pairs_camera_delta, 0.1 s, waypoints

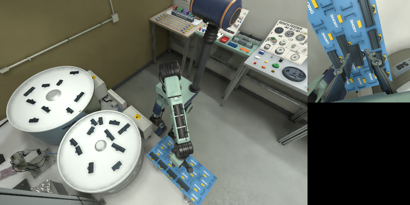R 142 363 910, 2 56 83, -74 57 -37, 36. Base. Camera 1011, -3 -57 -82

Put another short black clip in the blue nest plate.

position x=+65 y=+27 z=-12 rotation rx=-0.4 ry=+0.3 rz=+0.2 grip=-6 | base forward=+1 left=-1 turn_left=+0.0
